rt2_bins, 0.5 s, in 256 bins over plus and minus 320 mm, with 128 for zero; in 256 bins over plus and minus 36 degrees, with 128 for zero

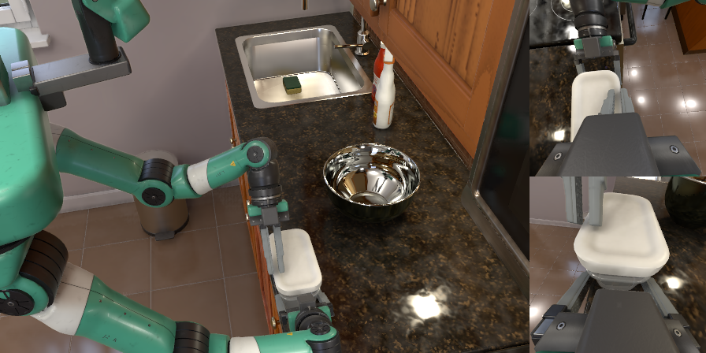R 447 -156 931, 21 82 -53, 97 -24 1, 77. L 410 -127 1018, -15 -55 -82, -97 25 0, 11. Base. Camera 158 -776 1864, 27 71 -65, 92 -40 -6

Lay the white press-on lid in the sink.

0 128 128 128 128 128 128 41 138 158 136 119 128 167 255 128 128 128
